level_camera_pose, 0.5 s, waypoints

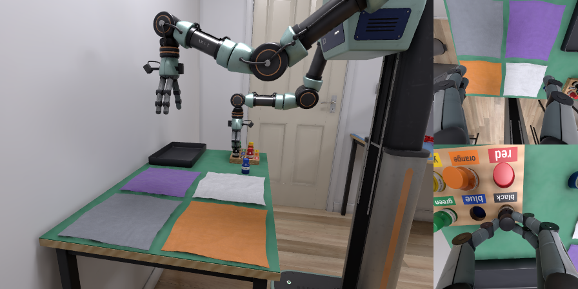R 107 304 1178, 0 100 0, -18 0 -98, 18, tips 0 -17 145, 12 18 146, -12 17 146. L -144 71 760, 0 100 0, 17 0 99, 126, tips 0 75 145, 12 -74 147, -12 -74 147. Base. Camera 386, 0 24 97, 100 -2 0
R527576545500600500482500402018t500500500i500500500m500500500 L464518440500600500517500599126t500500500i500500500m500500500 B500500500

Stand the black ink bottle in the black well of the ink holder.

R527578544500600500482500402003t500511496i500490497m500491497
